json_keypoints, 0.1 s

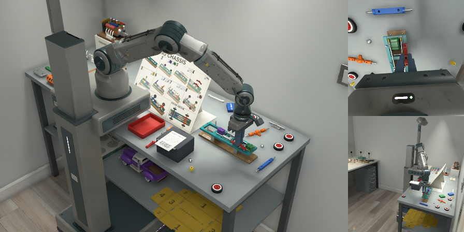R 237 -568 82, 0 0 -100, -100 2 0, 9. Base. Camera -931 -1278 1134, 61 56 -57, 68 -74 0
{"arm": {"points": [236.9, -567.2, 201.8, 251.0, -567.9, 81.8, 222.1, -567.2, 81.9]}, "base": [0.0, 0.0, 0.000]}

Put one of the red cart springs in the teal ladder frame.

{"arm": {"points": [236.2, -566.6, 199.7, 248.8, -567.3, 79.6, 222.8, -566.6, 79.7]}, "base": [-0.1, 0.0, 0.000]}
